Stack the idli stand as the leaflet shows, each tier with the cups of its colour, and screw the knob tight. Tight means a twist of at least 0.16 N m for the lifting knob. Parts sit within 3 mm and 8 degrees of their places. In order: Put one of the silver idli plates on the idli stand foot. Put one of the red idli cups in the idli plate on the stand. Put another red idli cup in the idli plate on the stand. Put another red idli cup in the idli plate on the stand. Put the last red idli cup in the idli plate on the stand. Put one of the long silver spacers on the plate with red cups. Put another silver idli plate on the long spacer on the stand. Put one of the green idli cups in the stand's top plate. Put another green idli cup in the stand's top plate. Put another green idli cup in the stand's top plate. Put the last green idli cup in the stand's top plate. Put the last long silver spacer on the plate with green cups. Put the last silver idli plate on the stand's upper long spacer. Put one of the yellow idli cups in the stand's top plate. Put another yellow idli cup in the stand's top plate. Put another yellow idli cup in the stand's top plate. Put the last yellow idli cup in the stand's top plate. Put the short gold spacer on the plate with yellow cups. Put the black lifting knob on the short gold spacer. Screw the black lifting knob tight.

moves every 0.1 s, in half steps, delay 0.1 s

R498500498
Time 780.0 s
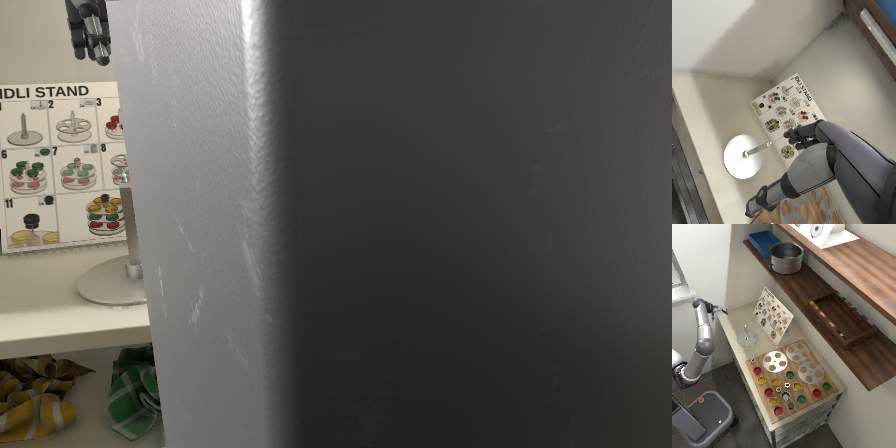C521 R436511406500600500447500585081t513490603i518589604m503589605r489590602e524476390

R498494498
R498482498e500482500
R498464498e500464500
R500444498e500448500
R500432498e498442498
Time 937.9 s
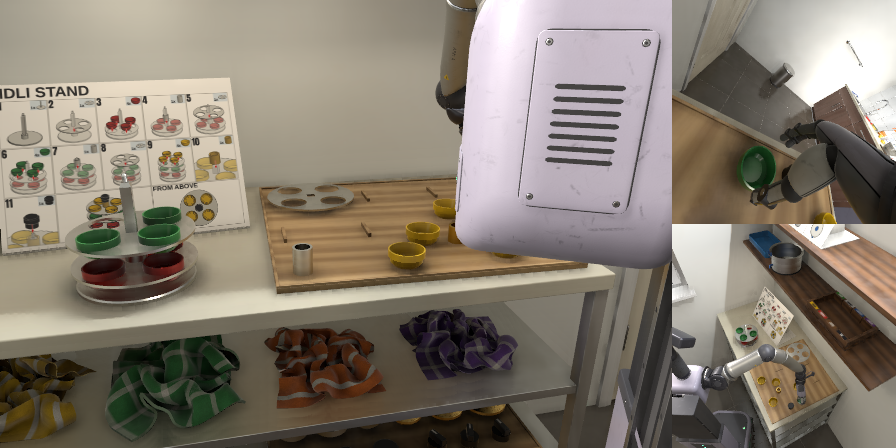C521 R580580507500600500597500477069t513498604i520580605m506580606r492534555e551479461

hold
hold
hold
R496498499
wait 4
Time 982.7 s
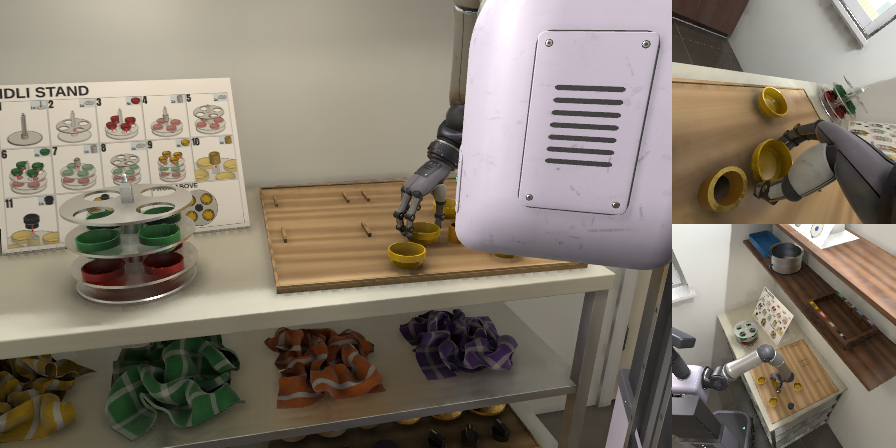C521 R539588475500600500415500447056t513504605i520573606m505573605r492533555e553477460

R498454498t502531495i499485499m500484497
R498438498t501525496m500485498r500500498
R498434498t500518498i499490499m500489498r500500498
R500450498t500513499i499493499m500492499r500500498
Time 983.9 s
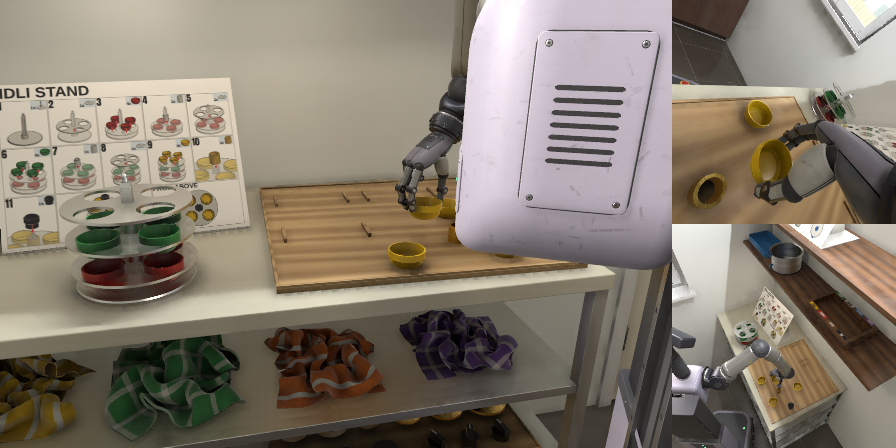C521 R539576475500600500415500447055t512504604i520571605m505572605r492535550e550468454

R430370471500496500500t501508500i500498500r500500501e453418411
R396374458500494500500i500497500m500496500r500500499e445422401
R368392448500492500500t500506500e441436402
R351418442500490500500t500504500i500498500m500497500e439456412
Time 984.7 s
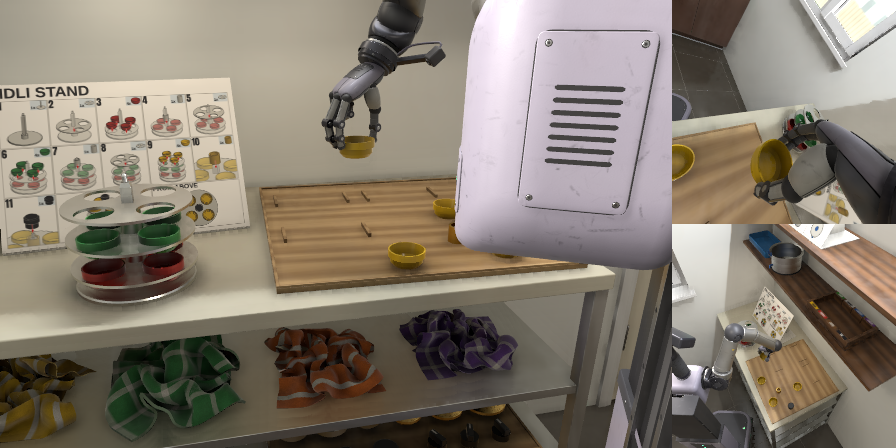C521 R505546463501600501419501441055t513505604i520572605m505572605r492535550e533450428

R324494431498490502500r500500502e426518464
R324502433500490502500e423528470
R326510433500490502500e417538475
R326518431500490502500r500499501e415550476
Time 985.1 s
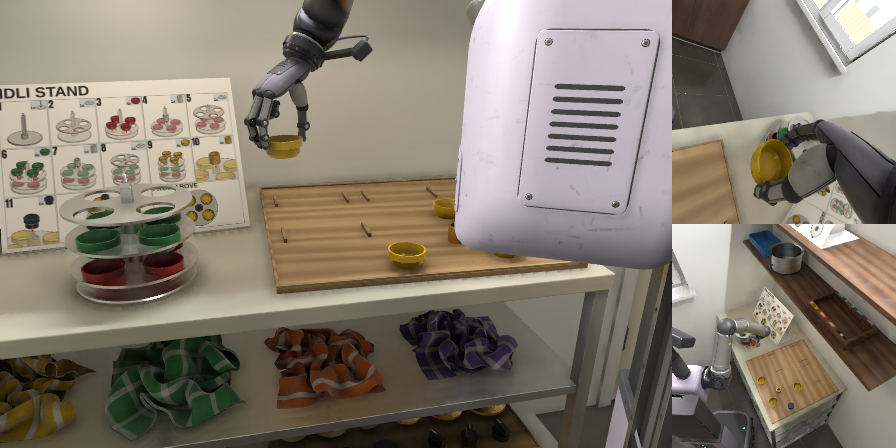C521 R478545452501600500423501437055t513504604i520572605m505572605r492535553e520452421

R326526431500490502500e412560480
R339534438500490502500e415570484
R360542446499492504500e424572492
R398540460
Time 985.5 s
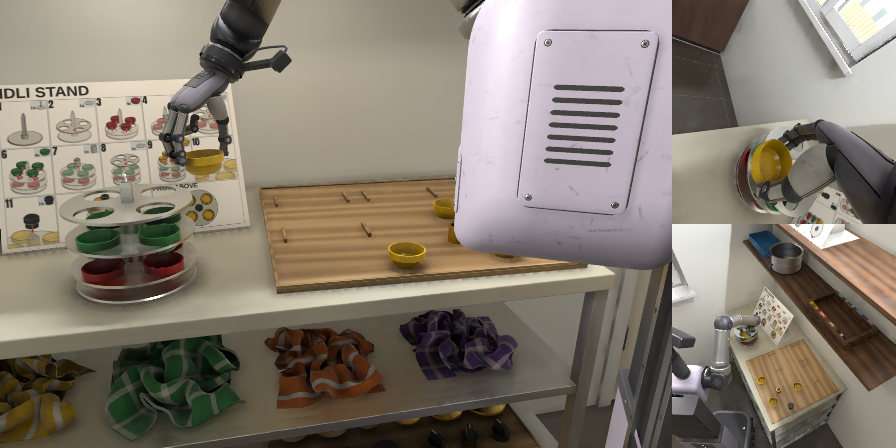C521 R450548442501600500427501432055t513504604i520572605m505572605r492534554e506461417

R440528475
hold
hold
hold
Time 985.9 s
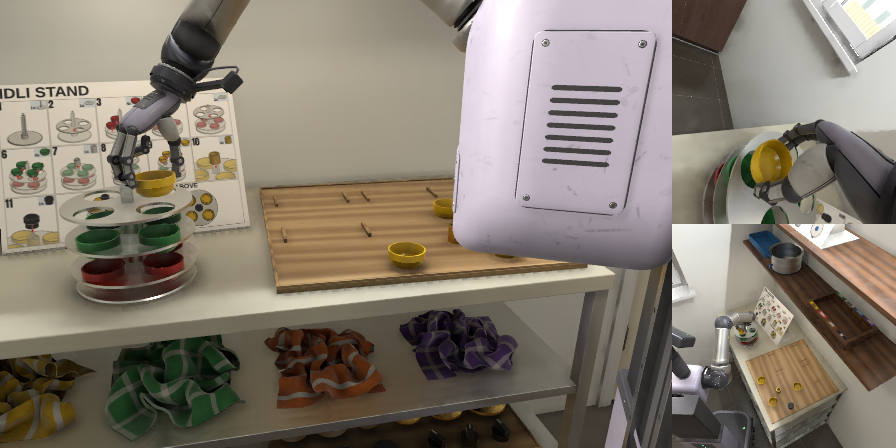C521 R437554436500600500428500430055t513504604i520572605m505572605r492534554e499469416

hold
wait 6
R502496498
hold
hold
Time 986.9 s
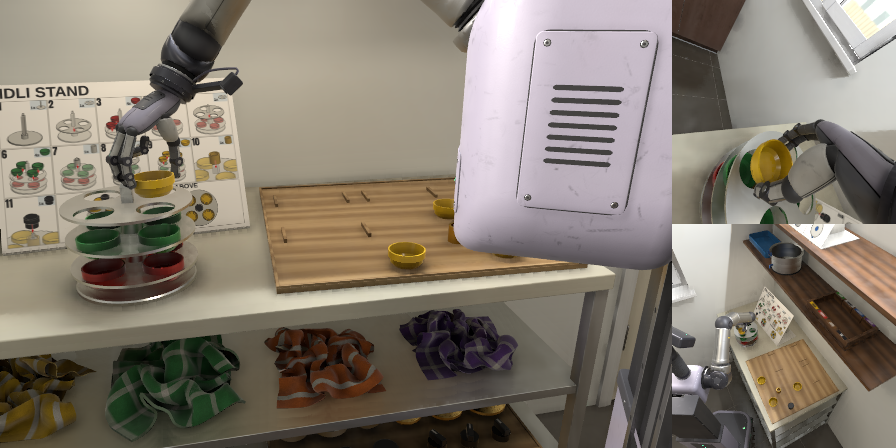C521 R437554437500600500428500431055t513504604i520572605m505572605r492534554e499469416

hold
hold
R503518496504500503500
R503538495505500505500
R503550495
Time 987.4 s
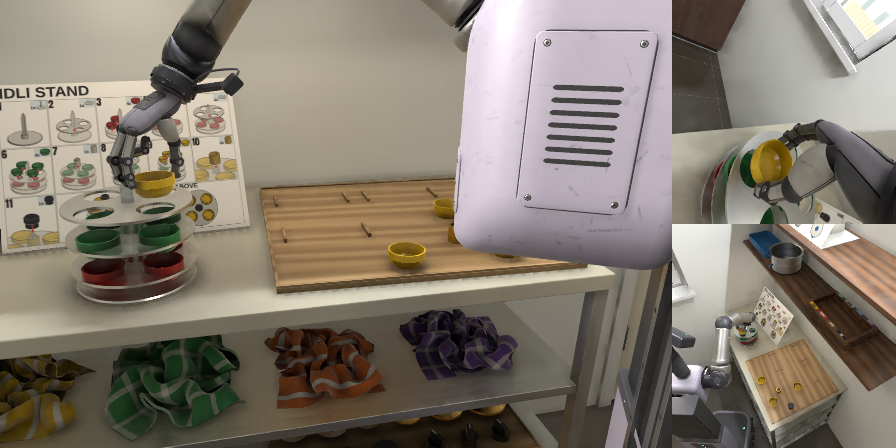C521 R437555437499600501428500431055t513504604i520572605m505572605r492534554e499468416

R501548496
R501532496
hold
hold
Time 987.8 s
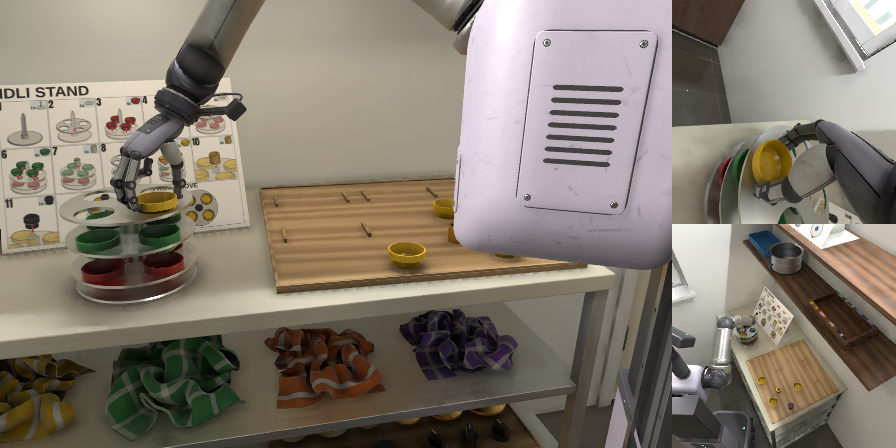C521 R437562436497600502428500431055t513504604i520572605m505572605r492534554e498471419

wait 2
Rt500501500i500499500m500499500
R500496498t501500500i500499500m500499500
Rt500499500i500502500m500502500
R500490498t500497500i500503500m500503500
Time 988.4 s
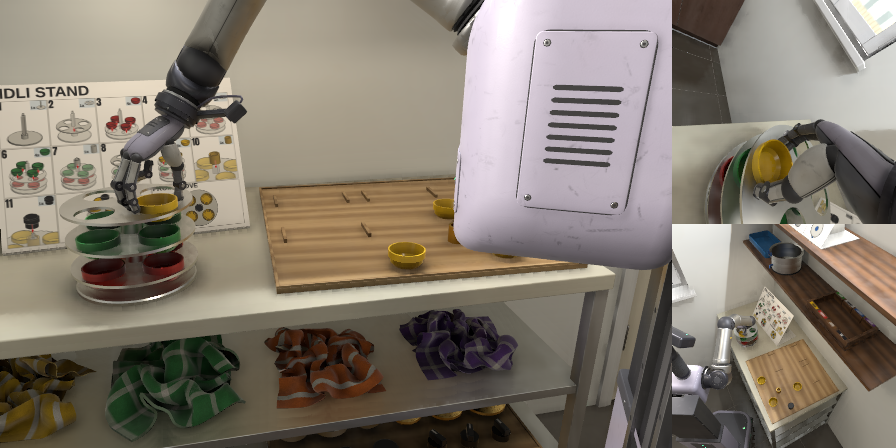C521 R437562436497600502428500431056t513503604i520572605m505572606r492534554e498472419

R501462496t500496500i500505500m500505500
R508432502t500495500i500507500m500507500e519466479
R541418521500506500500t500497500r500500501e538446483
R578422545500512500500e556436495
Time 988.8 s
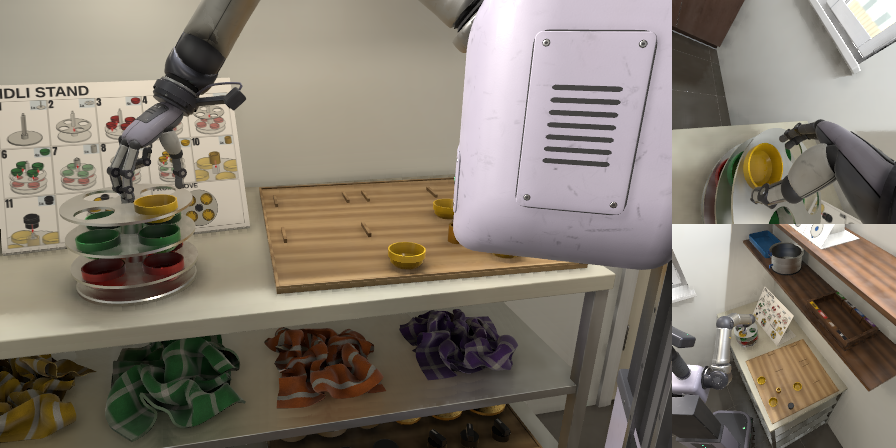C521 R437556437497600502428499431067t513499604i520578605m505578606r492534554e499469418

R615446567500520500500r500500501e569436514
R637468580498524500500e574446528
R646490586498526498500e571458539
R647500588498526498500e570468545
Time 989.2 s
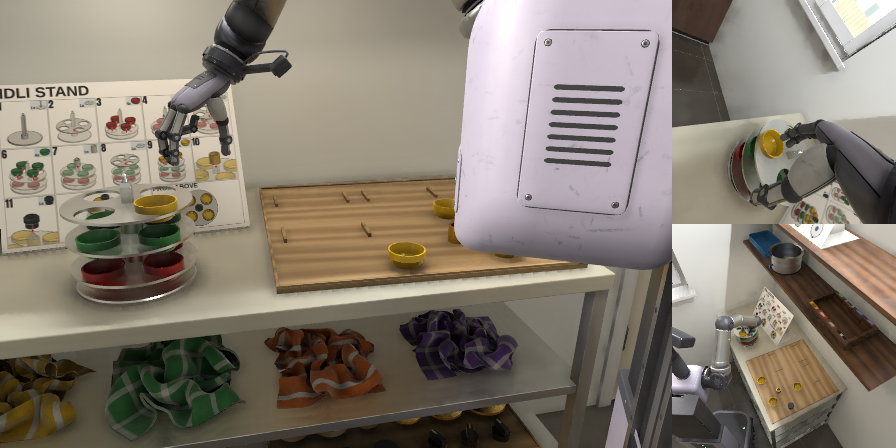C521 R455548447497600502421499439070t513498604i520580605m505580606r492534555e509459418

R649508586500524498500e567476549
R649514586500524498500e565486552
R649518586498526498500e562494554
R649522586498526498500e560502557
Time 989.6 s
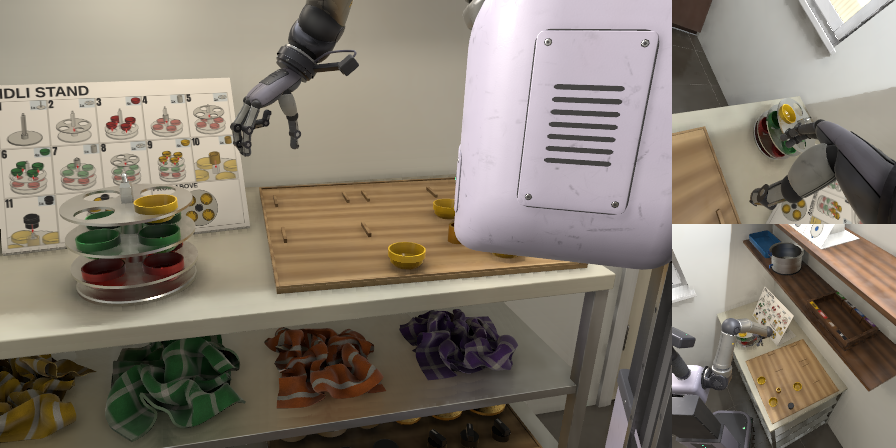C521 R479549462498600502413499450070t513498604i520580605m505580606r492534555e520455426

R649524586498526498500e559510559
R648528586500526498500e559516561
R648530586500526498500e558524563
R646534584500526498500e558532565
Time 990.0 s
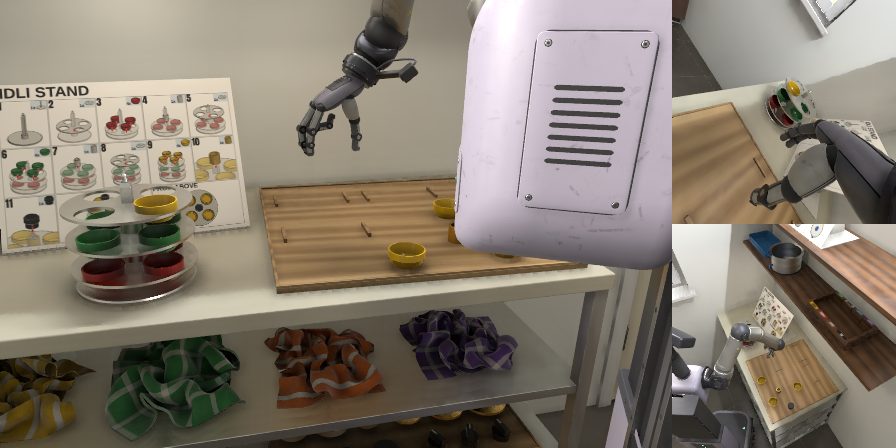C521 R503553476498600501407499464070t513498604i520580605m505580606r492534555e530455436

R646538584500526498500e557540567
R644542583500526498500e559548570
R644546583498526498500e561558570
R644552581498526498500e565568569
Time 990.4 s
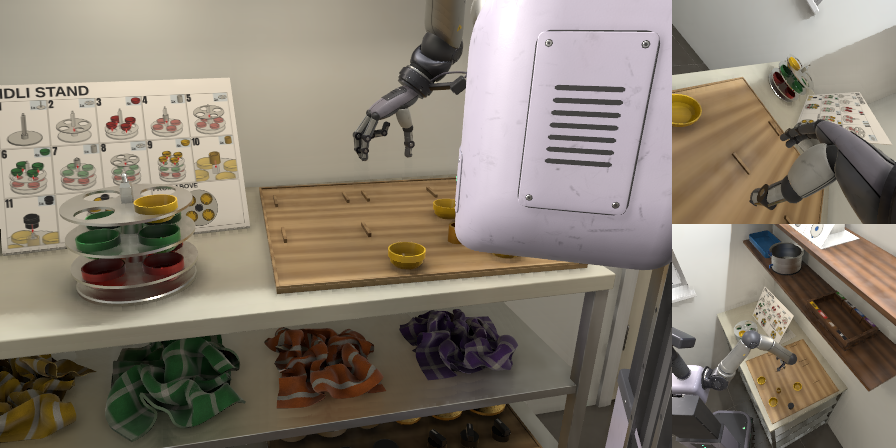C521 R526560490499600501403499478070t513498604i520580605m505580606r492534555e540461446

R641560579498524498500e568580567
R633570575500524498500e560592566
R610580562500520498500e547598559
R582582546502516498500e539592547
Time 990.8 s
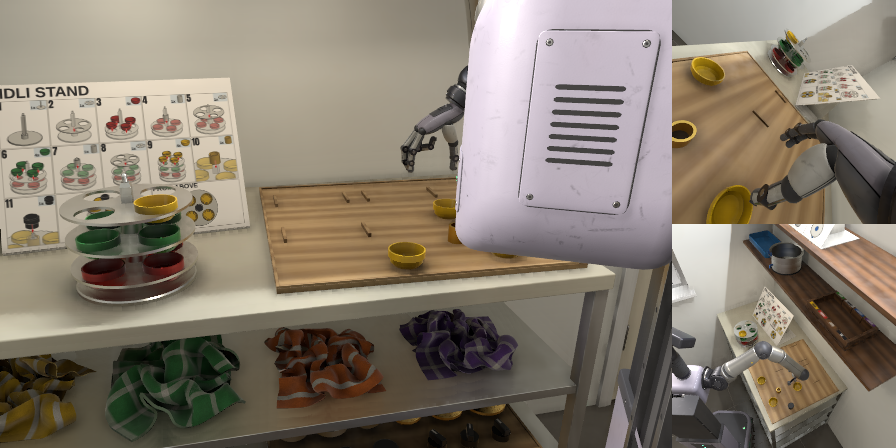C521 R549570503499600499400499491070t513498604i520580605m505580606r492534555e550473458

R548560526
hold
R505510503
hold
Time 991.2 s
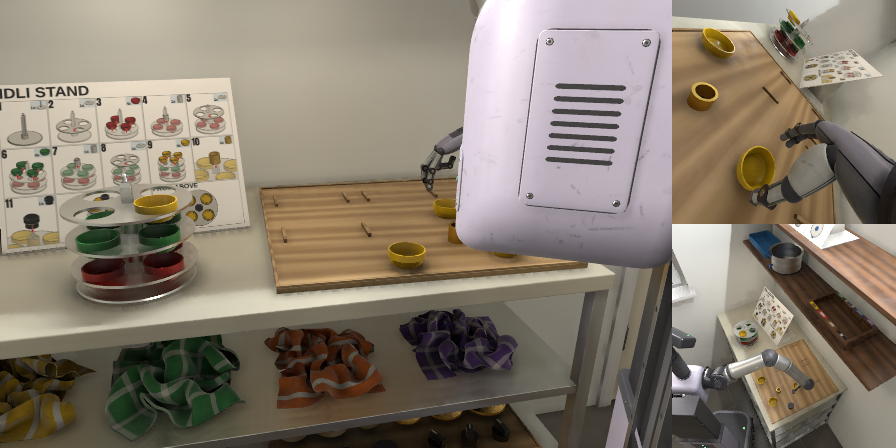C521 R557579508500600500400500496070t513498604i520580605m505580606r492534555e555485463

R498500498
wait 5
R496498499
hold
hold
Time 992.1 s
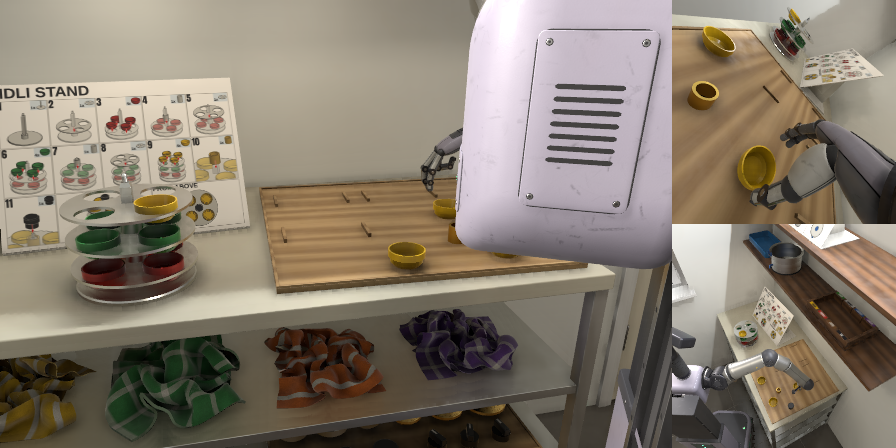C521 R557579508500600501400500497070t513498604i520580605m505580606r492534555e556485463

hold
R498516498
R496534497
R496548497498500500500
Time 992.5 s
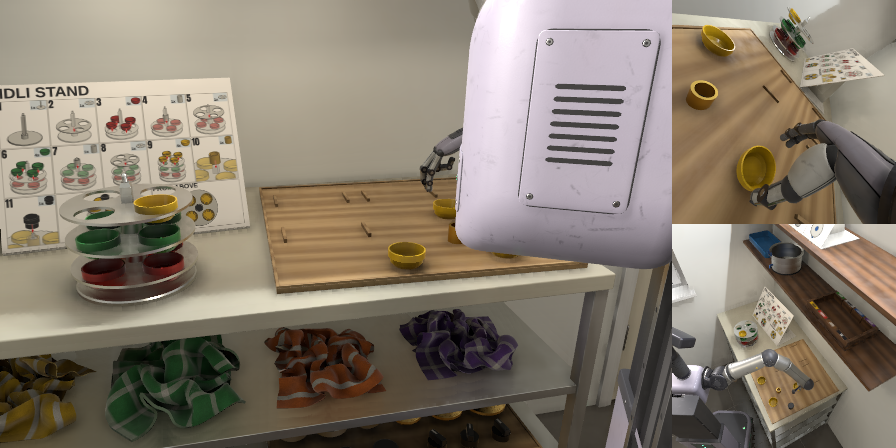C521 R557580508500600501400500497070t513498604i520580605m505580606r492534555e556485464

R498548500
R498534498
hold
hold
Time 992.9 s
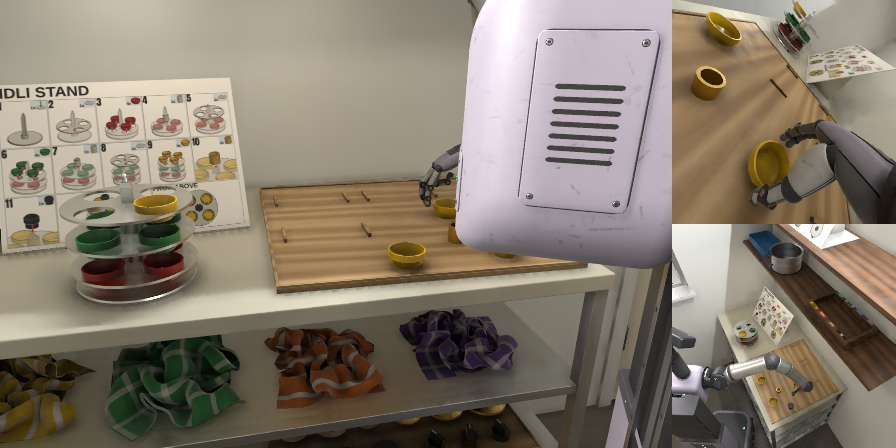C521 R556587508500600500400500496070t513498604i520580605m505580606r492534555e558490465

R498500498
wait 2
R500500498t500506500i500495500m500495500
hold
R500500498t499506500i500495500m500495500
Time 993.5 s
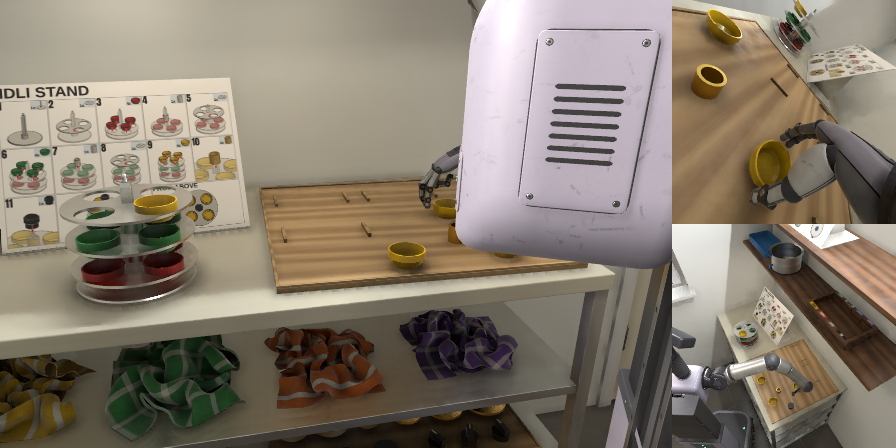C521 R556588508500600500400500497067t513499604i520579605m505579606r492534555e558491465

R498500498t499502500i500499500m500499500
Rt500511500i500495500m500495499r500500499
Rt500502500i500498500m500497500r500500501
R498496498t500509500i500495500m500496499r500500499
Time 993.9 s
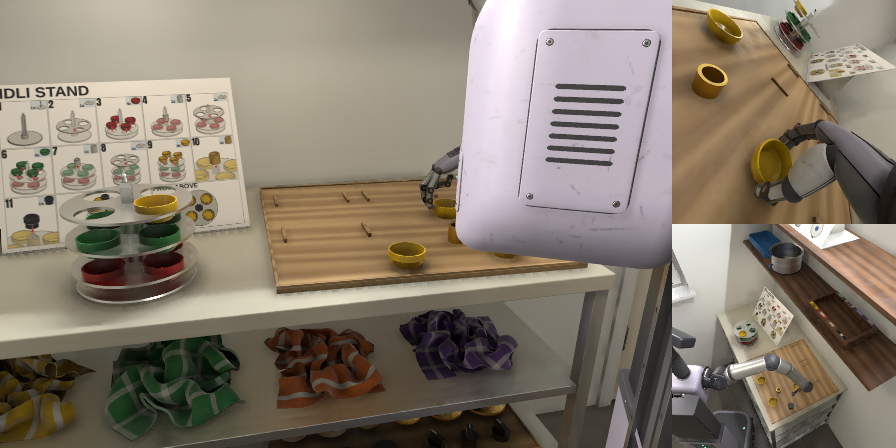C521 R556588508500600500400500497056t512506604i520574605m505574605r492534555e558491465

R498490500t501515499i499492500m500492499r500500498
R500472500i499493500m500493499
R500454498t501512499r500500498
R498438498t500509500i500495500m500495500r500500498
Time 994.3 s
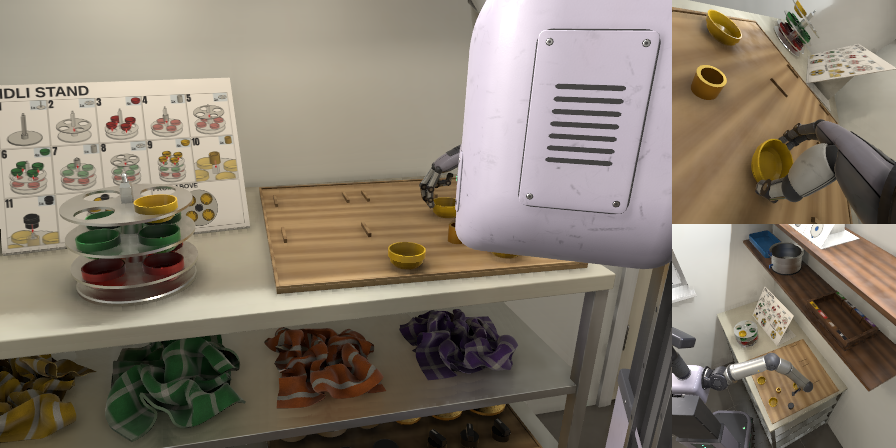C521 R556587508500600500400500496053t513507605i520572605m505573605r492534553e558490465

R498434498t500506500i500497500m500497500r500500498
R498450498t500505500r500500498
Rt500504500i499498500m500498500r500501499
R500488498
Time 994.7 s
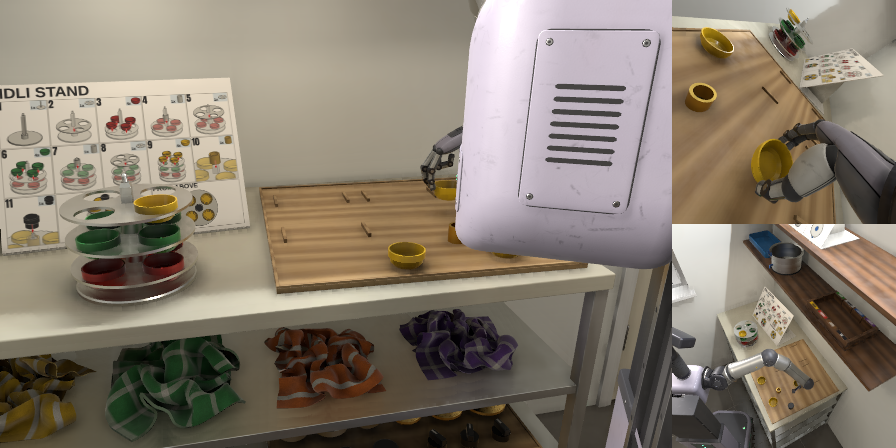C521 R556578508500600500400500497054t513507605i520572605m505573605r492534551e555484463

Rt500504500r500501501
Rt500505500i500498500
Rt500506500i500497500m500497500
R480488490500504500500t500507500r500500499
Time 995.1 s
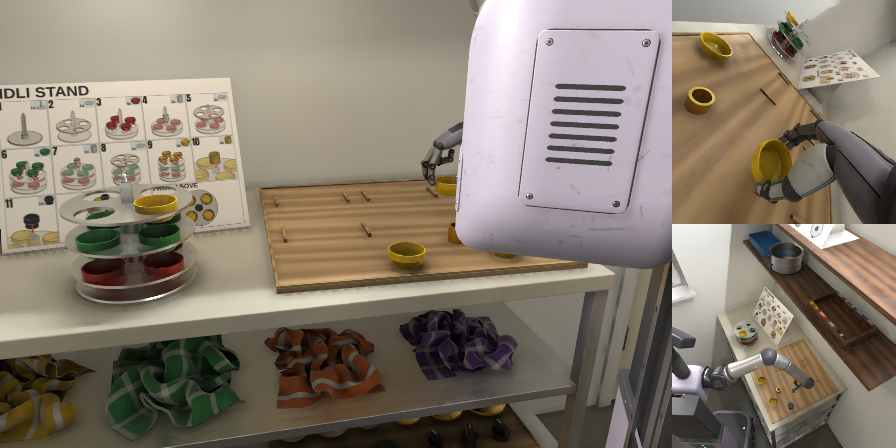C521 R556576508500600500400500497054t512506605i520573605m505573605r491535551e555483463

R448470475500510500500
R407454458500518500500t500506500e445428462
R371446442500526500500e430412444
R351448432500530500500e424412433
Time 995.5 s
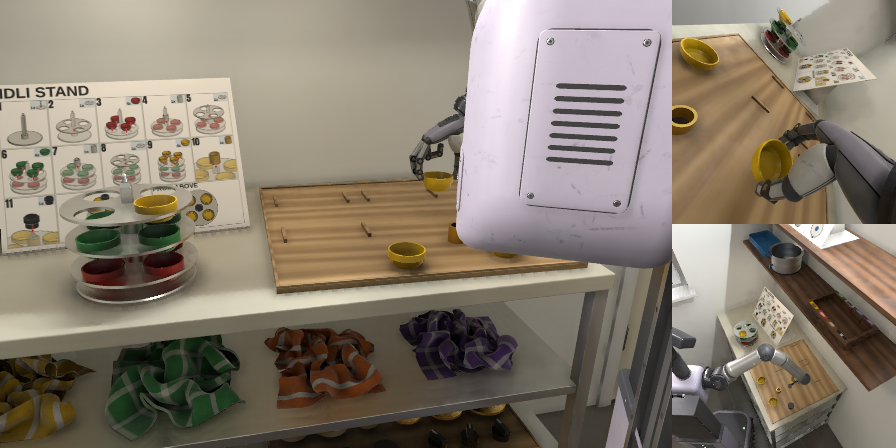C521 R548572504500600500400500503054t512507605i520573605m505573606r492535550e551478460

R341454428500532500500t500505500e428418426
R340458426500532500500e432428423
R338462425498532500500e435438419
R336464425498532500500e437448419
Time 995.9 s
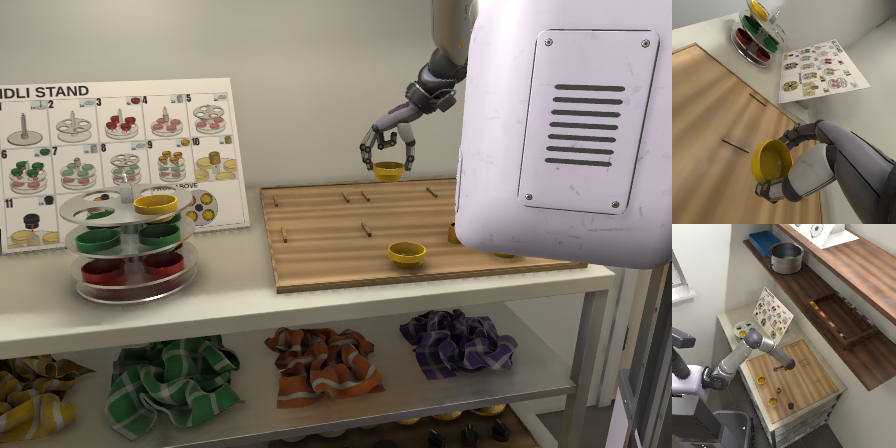C521 R522565494500600500402500520054t512506605i520573605m505573606r492535550e539464449

R336464427500532502500e437458419
R336466427500532502500
R336468427500532500500
R336470427500532500500
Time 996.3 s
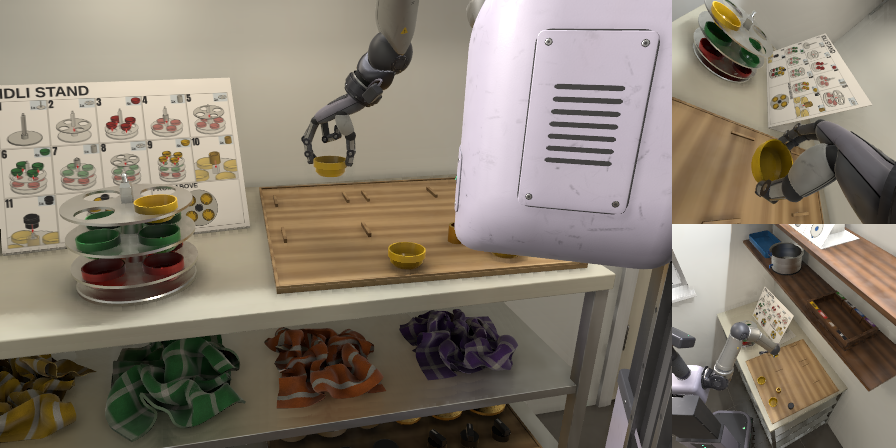C521 R496559482500600500407500538054t512506605i520573605m505573606r492535550e529456435

R336472427500532500500
R333474428500530502500
R333478428500530500500e472508480
R331480430500530502500e493520531
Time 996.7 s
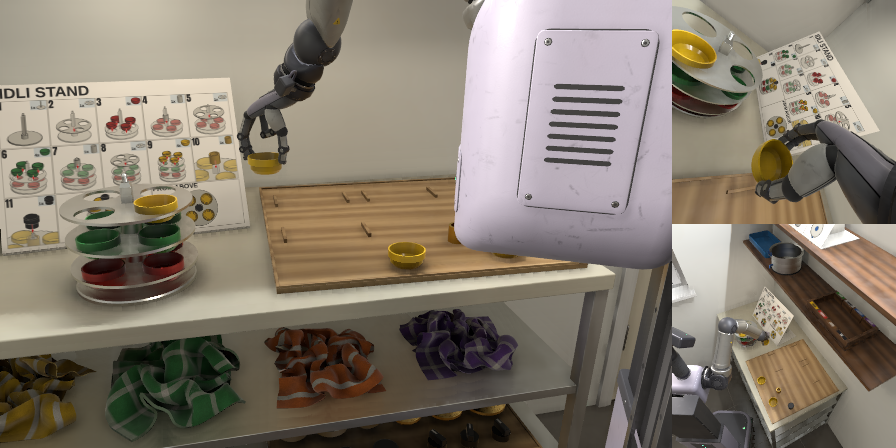C521 R469555471501600499416501554054t512506605i520572605m505573606r492535550e518454423

R330478434502532502500
R341482438502530502500
R361494442500526500500
R396504452500518500500
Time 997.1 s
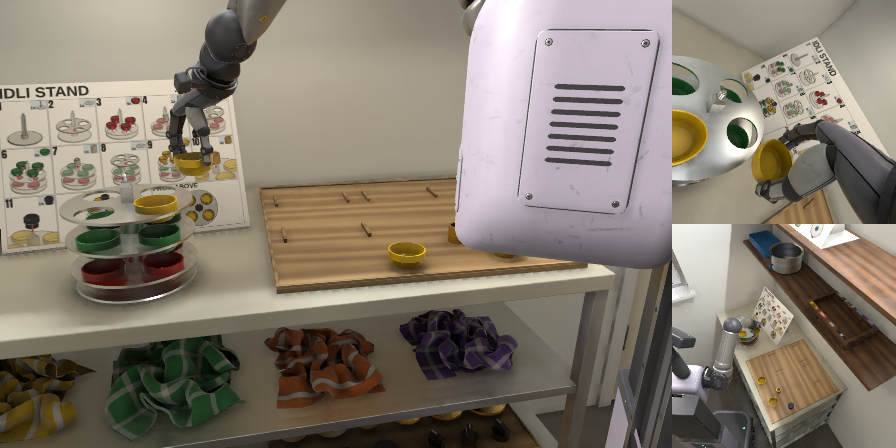C521 R442553461500600500426500567054t512506605i520572605m505573606r492535550e515459427

R439506469
R474502486
hold
hold
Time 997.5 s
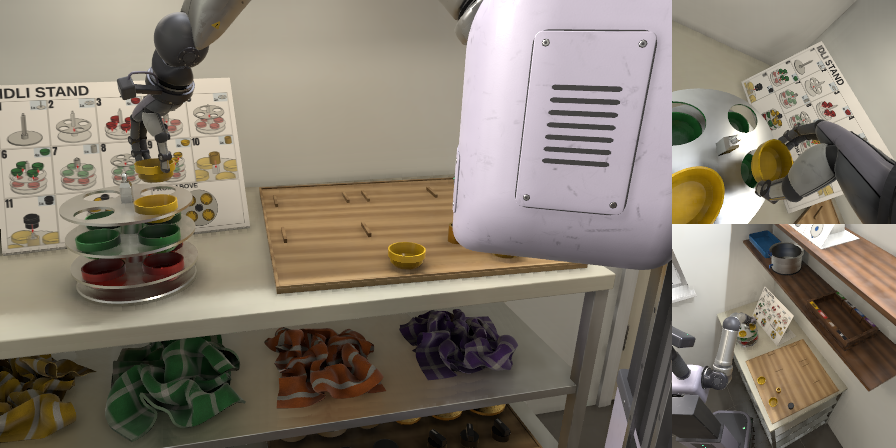C521 R432554456501600500430501572054t512506605i520572605m505573606r492535550e507465427

hold
hold
hold
hold
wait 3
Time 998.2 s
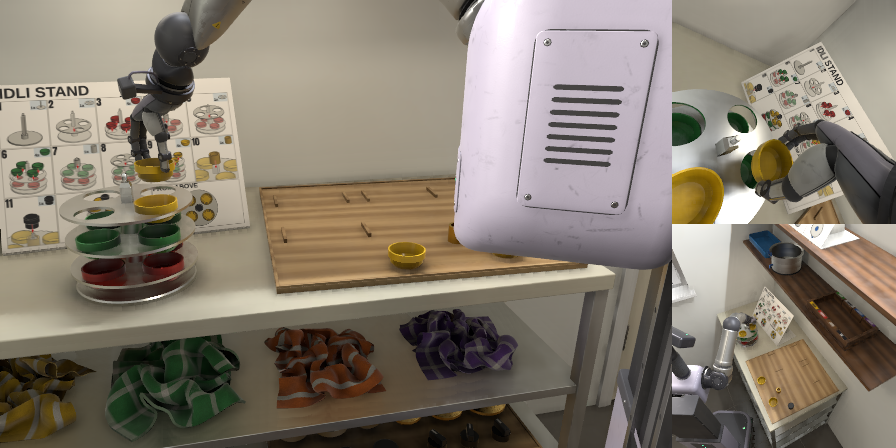C521 R432554456500600500430500571054t512506605i520572605m505573606r492535550e507465427

R502498498
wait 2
R502516498502500500500
R502536498504500499500
R503548496
R501546496e467520473
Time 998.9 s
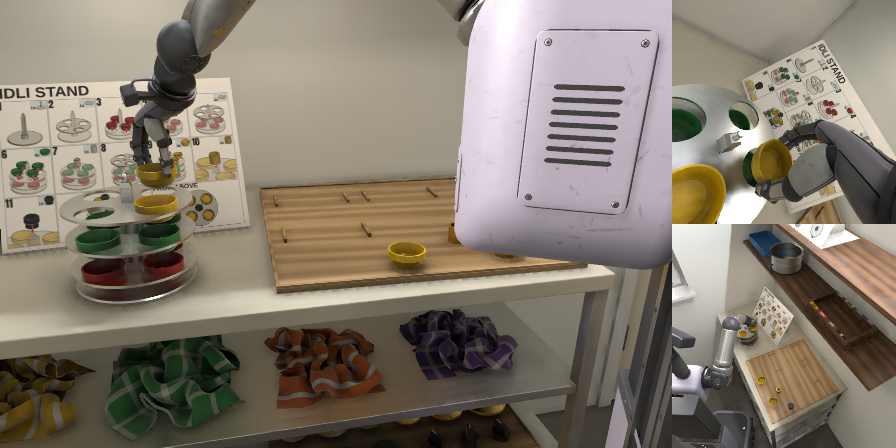C521 R432557457500600501430500571054t512506605i520572605m505573606r492535550e506465426

R501530496
hold
hold
hold
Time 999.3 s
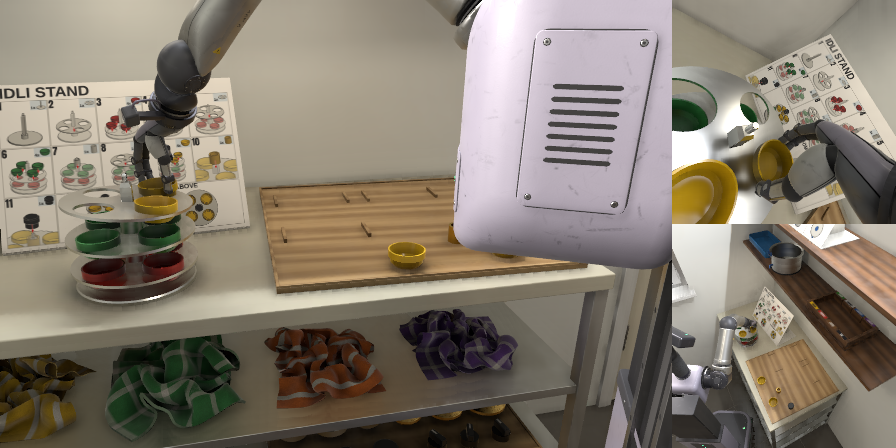C521 R432562456501600501430500571054t512506605i520572605m505573606r492535550e502468422

hold
Rt500502500i500499500m500499500
Rt499500500i499500500m500499500
R502496498t500499500i500502500m500502500
R502490498t500497500i500503500m500503500
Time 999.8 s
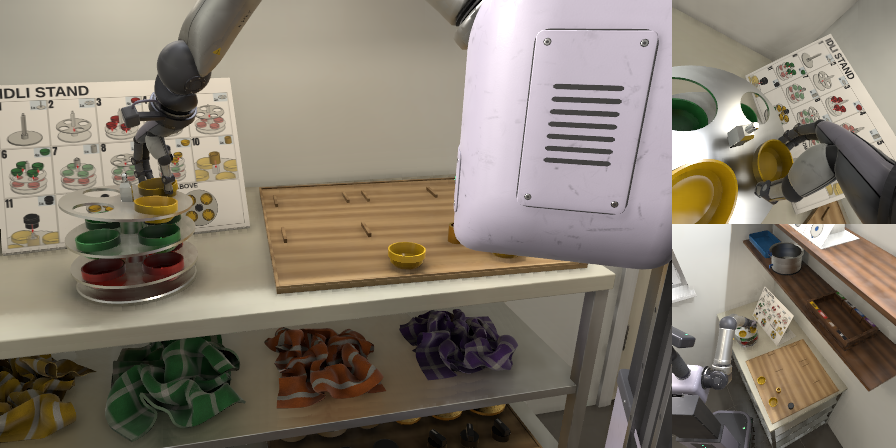C521 R432562456501600501430500571056t512505605i520573605m505573606r492535550e502468422

R502460498500502500500t500496500i500504500m500504500
R513432499500508500500t500494500i500506500m500505500r500500501
R558432504500536500500i500504500r500499503
R613454507500566500500r500499504e539438443
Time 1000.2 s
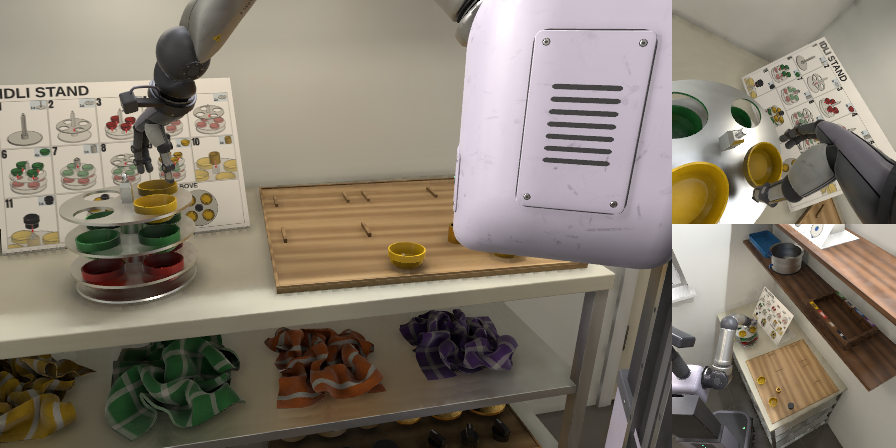C521 R433556457501600501432499573066t512500605i520579605m505579606r492535551e504466423

R657484512500592500500e528444416
R677502513500604500500r500500502e522456417
R683514514500606500500e516468432
R685520514500606500500r500500501e514478452
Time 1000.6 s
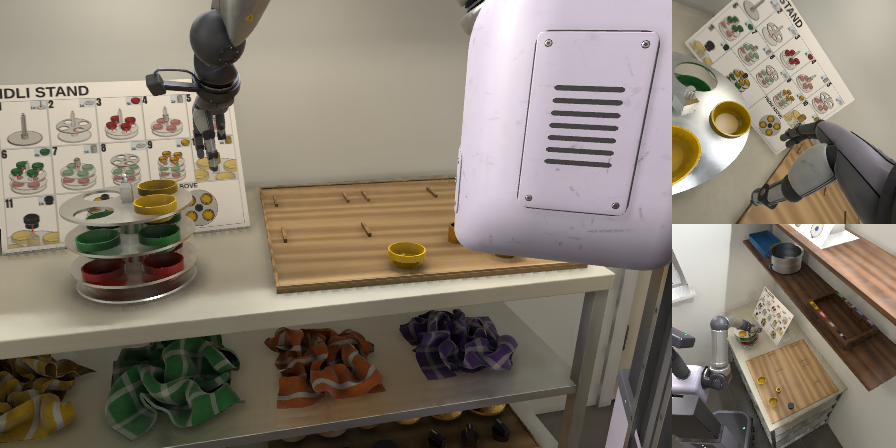C521 R456553458501600500473500596069t512499605i520580605m505580606r492534555e510457413

R685522512500604498500e512484470
R686526510500604498500e511490486
R686526508500602498500e508494500
R687530506500600498500e505498513
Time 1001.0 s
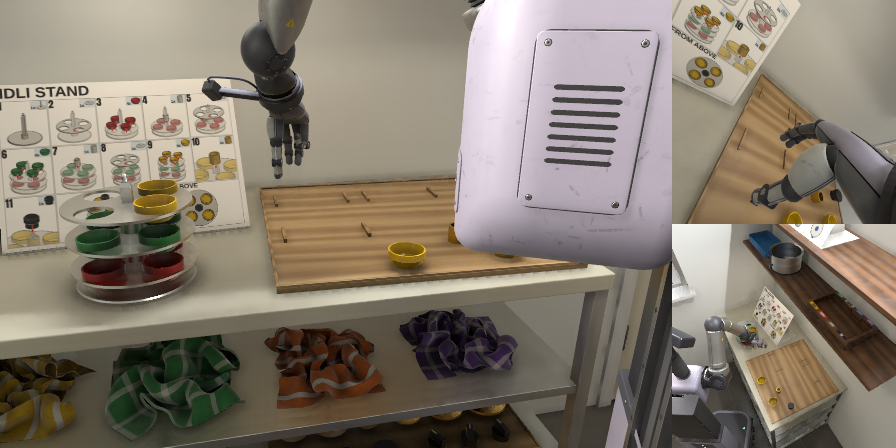C521 R485557461500600499529500596069t512499605i520580605m505580606r492534555e512453407

R685530504500598498500e504502527
R686532502500598498500e504506542
R686534502502596498500
R684536500502594498500
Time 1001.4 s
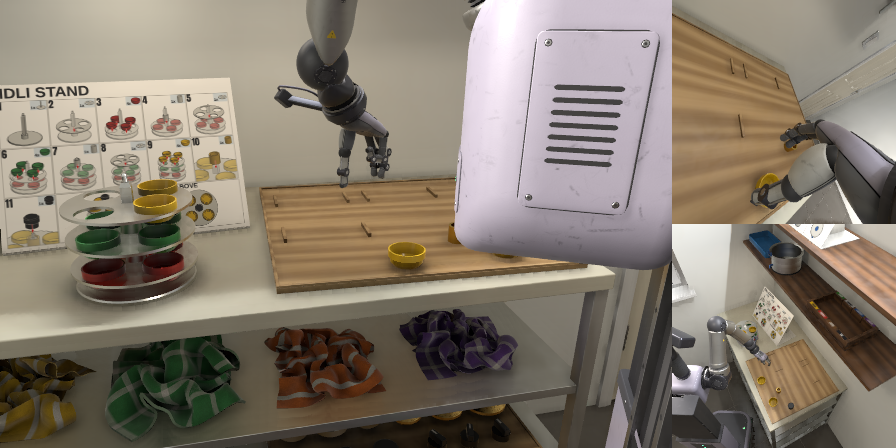C521 R515562462500600499574501567069t512499605i520580605m505580606r492534555e513453410

R682538499502590498500
R682540499500590500500e520530600
R682544497500588500500e541534617
R677548496500584498500e558542624
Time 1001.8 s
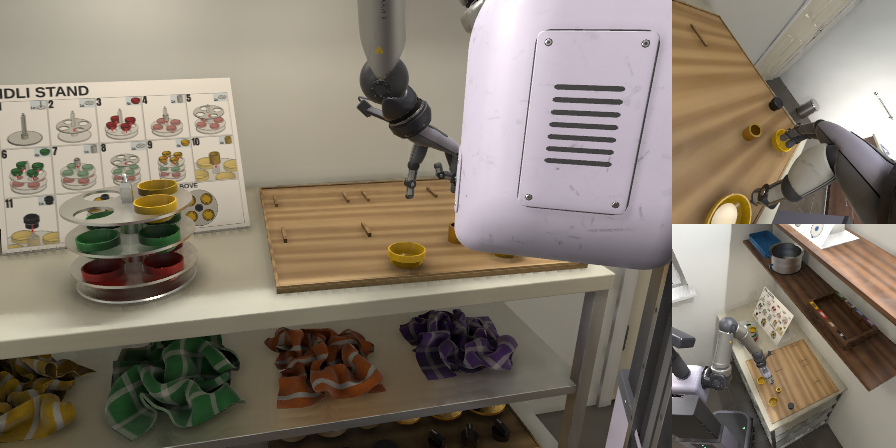C521 R544568462499600499598501522069t512499605i520580605m505580606r492534555e516456423

R657556494502572498500
R628558494503558496500
R583542495502538498500
R542522496500520498500
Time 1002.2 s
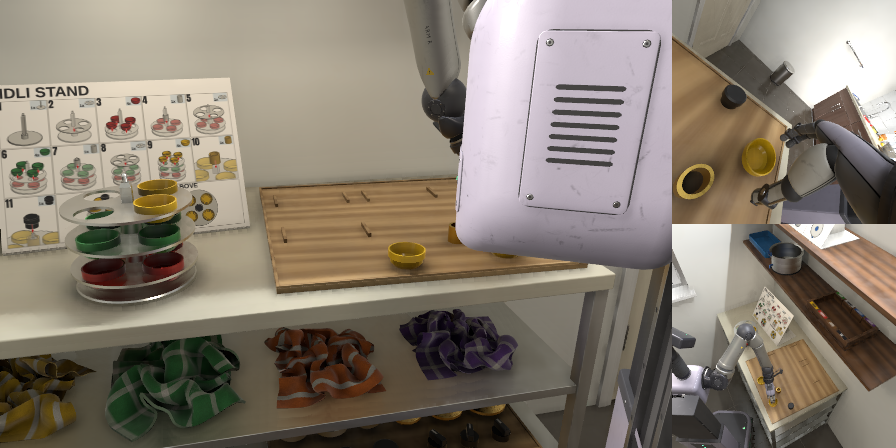C521 R568577462499600500599501483069t512499605i520580605m505580606r492534555e525463442

R515506497
hold
hold
hold
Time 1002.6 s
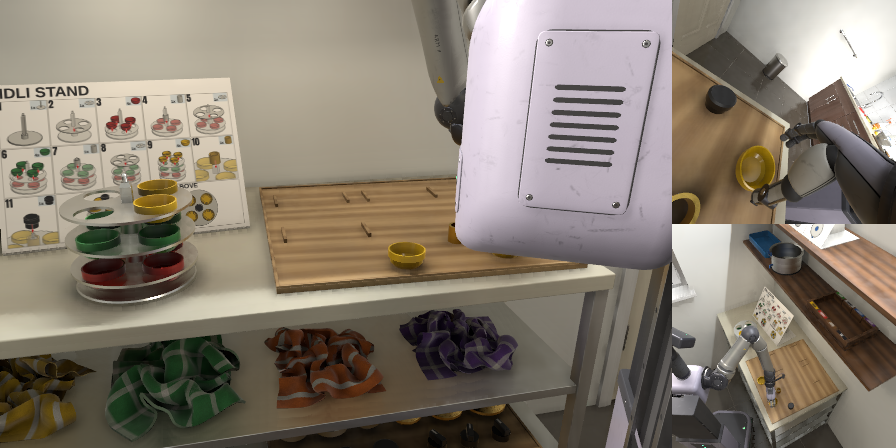C521 R572579462500600500597500477069t512499605i520580605m505580606r492534555e527466447

hold
hold
hold
R496500499
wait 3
